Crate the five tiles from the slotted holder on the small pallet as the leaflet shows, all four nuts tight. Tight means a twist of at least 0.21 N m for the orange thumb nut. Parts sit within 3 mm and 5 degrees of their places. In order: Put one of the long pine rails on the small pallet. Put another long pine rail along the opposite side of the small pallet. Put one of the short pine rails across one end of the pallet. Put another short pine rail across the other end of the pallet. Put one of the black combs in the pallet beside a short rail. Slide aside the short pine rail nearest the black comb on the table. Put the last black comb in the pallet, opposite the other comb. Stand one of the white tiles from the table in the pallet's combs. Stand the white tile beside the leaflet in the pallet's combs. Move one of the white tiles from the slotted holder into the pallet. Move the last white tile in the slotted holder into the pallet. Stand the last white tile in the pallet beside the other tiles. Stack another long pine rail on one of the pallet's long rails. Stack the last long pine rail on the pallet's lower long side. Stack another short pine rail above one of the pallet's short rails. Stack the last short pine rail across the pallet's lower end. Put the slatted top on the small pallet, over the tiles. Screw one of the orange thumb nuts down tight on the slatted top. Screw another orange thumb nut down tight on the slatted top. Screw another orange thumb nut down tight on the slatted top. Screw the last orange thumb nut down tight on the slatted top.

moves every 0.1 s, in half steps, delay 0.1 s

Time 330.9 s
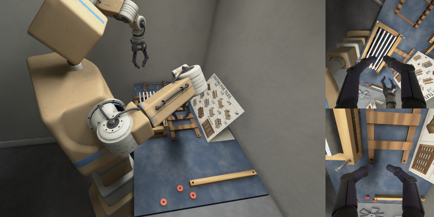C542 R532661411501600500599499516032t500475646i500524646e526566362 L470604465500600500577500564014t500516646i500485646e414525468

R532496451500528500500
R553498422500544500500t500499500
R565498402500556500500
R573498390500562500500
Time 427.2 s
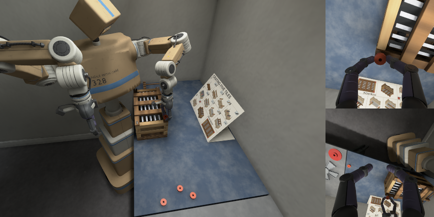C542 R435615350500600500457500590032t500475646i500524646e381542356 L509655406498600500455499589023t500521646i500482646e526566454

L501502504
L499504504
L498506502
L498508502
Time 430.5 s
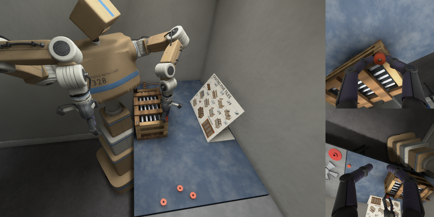C542 R435615350500600500457500590032t500475646i500524646e381542356 L509658407498600501446500416023t500520646i500481646e522559453

L498498498496612501500e502504500
L498498498496614501500
L498498498498612500500e502506498
L498496500498614500500t500492497i500515495
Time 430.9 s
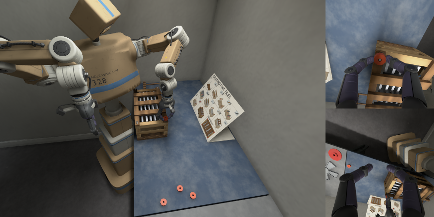C542 R435615350500600500457500590032t500475646i500524646e381542356 L509658407498600500402498479023t500521646i500481646e522559453

L498496500498606500500
L498498500498568500500t500491497i500515495
hold
hold
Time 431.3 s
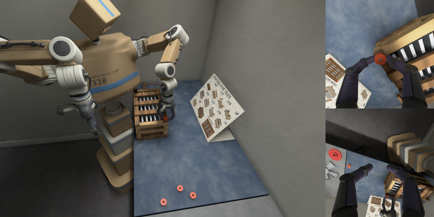C542 R435615350500600500457500590032t500475646i500524646e381542356 L510658407498600500408498539023t500522646i500482646e521558453

hold
Lt500495499i500507498
Lt500499500i500501500
Lt500502500i500498500
Lt500502500i500498500
hold
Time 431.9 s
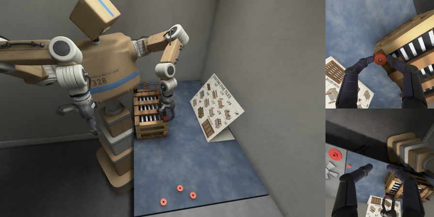C542 R435615350500600500457500590032t500475646i500524646e381542356 L509658406498600500408498539028t500524646i500480646e521558453

hold
L496496503500474500500t500503500i500496500
L495492505500428498500t500502500
L497492505500392498500i500496500
L499494504500376498500
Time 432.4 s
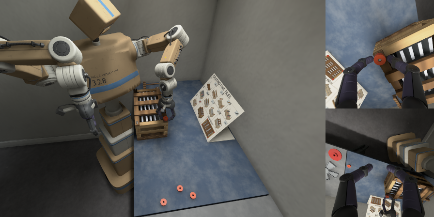C542 R435615350500600500457500590032t500475646i500524646e381542356 L509657407499600500400499508034t500526646i500476646e523559453

L498496502500374498500
L498496502500378500500
L498498502500376500500
L498498502500374500500
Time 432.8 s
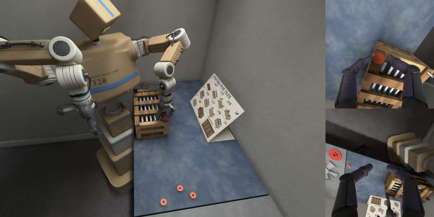C542 R435615350500600500457500590032t500475646i500524646e381542356 L509657407500600499430499429035t500526646i500475646e525564454

L498498502500374500500
L498498502500376500500i500499501e503518495
L498498502500376500500e497504494
L498498500500374500500
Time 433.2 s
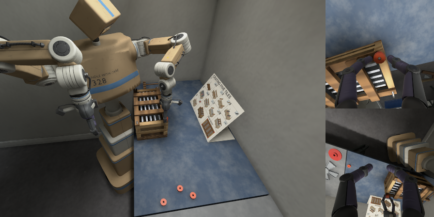C542 R435615350500600500457500590032t500475646i500524646e381542356 L509657407500600499512499401035t500526646i500474647e526567454

L498496500500378500500e495500495
L498498502500376500500e495498495
L498498502500376500500e495498495
L498498502500376500500e497500496
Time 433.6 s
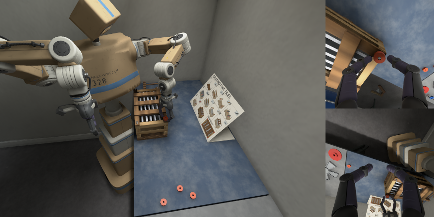C542 R435615350500600500457500590032t500475646i500524646e381542356 L509657406501600500584499445036t500526646i500474647e526567453

L498498502500374500500
L498496502500374500500e497500496
L499498504500376500500
L498496502500376500500e498496498
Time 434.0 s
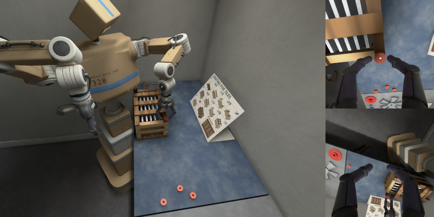C542 R435615350500600500457500590032t500475646i500524646e381542356 L509657406501600500595499530036t500526646i500474647e526567453

L498498502500378500500
L498496502498376500500e496494499
L499498504498376500500
L498496502500376500500e498498498
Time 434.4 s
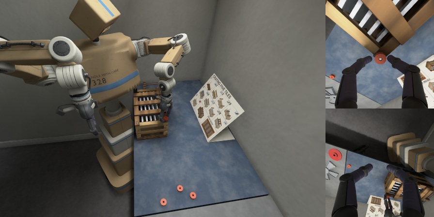C542 R435615350500600500457500590032t500475646i500524646e381542356 L509657407500600500539500592036t500526646i500474647e526567453

L498500502500374502500e499506496
L498504502500376500500
L500506502500404500500
L500504502500446500500
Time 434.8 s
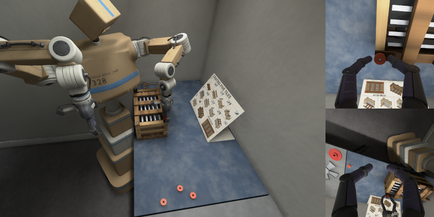C542 R435615350500600500457500590032t500475646i500524646e381542356 L509658407500600501454499589036t500526646i500474647e527569453

hold
hold
hold
hold
hold
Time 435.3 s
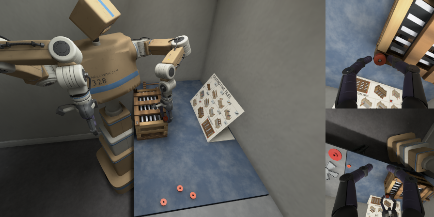C542 R435615350500600500457500590032t500475646i500524646e381542356 L509658406499600501443499582036t500526646i500474647e527570453

hold
L499498504t500494500i500506500
L499498504500508500500
L499496504498546500500t500498500i500503500e496488501
L501496504498586500500t500494498i500510497
L500496502500610500500t500488495i500518493
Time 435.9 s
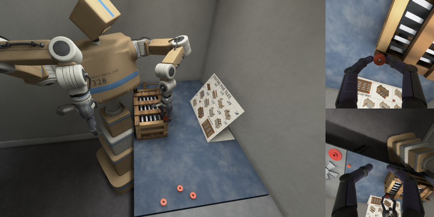C542 R435615350500600500457500590032t500475646i500524646e381542356 L509658407499600500460500592028t500522646i500478647e527568454

L498498502500616500500t500486495i500521492e489482494
L496498503500616500500t500489496i500517493
L496496503498618500500t500490497i500516495
L496496503500616500500i500515495e487482496
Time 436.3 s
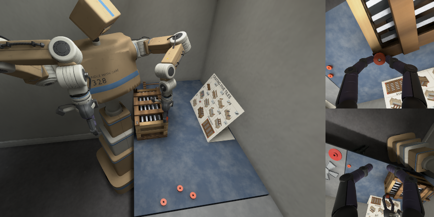C542 R435615350500600500457500590032t500475646i500524646e381542356 L509658407500600500539500592022t500519645i500481646e525564453

L498496502500616500500t500491497i500514495
L498496502500616500500i500513495
L496496503500616502500t500492498i500512496e485480494
L496496503500616500500t500493498i500511497e491490495
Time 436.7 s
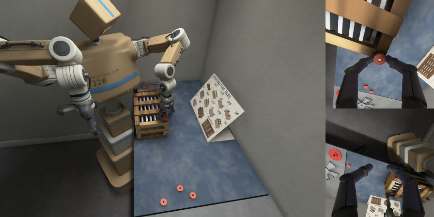C542 R435615350500600500457500590032t500475646i500524646e381542356 L509658407500600500594500534023t500520646i500480646e522560453

L498496502500614500500i500510497
L499498504500614500500t500493498i500509497e497502496
L499498504500616500500t500495498i500507497
L498498502500616500500t500496499i500506498e500502498
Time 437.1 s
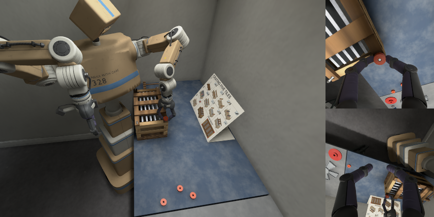C542 R435615350500600500457500590032t500475646i500524646e381542356 L509658407500600501589501455023t500520646i500481647e521559452

L498496502500616500500t500496499i500504499
L498496502498614502500t500495498i500506498e502506498
L498496502500614502500t500494498i500507498
L498498502500616500500e502506498
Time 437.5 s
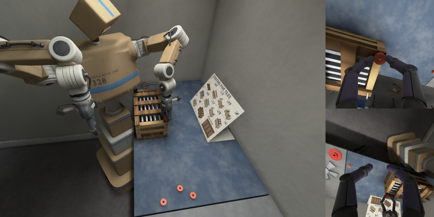C542 R435615350500600500457500590032t500475646i500524646e381542356 L509658407499600501529501404024t500521646i500480647e521559452

L498496502498618500500
L499496504498614500500e504508499
L498496502500614500500
L498498502500614500500e500504498
